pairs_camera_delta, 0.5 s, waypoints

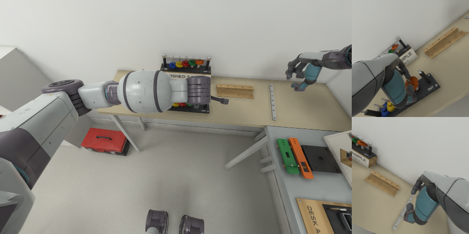R 475 -142 541, 0 54 84, 10 -84 54, 18, tips 24 31 134, 25 85 136, 9 54 93. L 105 -86 665, -2 44 90, -16 89 -44, 10, tips 24 -36 133, 27 -77 136, 9 -56 79. Base. Camera 576, 0 -54 -84

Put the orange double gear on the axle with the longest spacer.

R: position x=+0 y=+0 z=+0 grip=-1 thumb thumb_x=+0 thumb_y=+0 thumb_z=+0 index index_x=+0 index_y=+0 index_z=+0 middle middle_x=+0 middle_y=+0 middle_z=+0 | L: position x=-1 y=+3 z=+5 grip=-10 thumb thumb_x=+1 thumb_y=-11 thumb_z=-5 index index_x=+2 index_y=+10 index_z=-5 middle middle_x=+0 middle_y=+0 middle_z=+0 | base forward=+0 left=+0 turn_left=+0.0
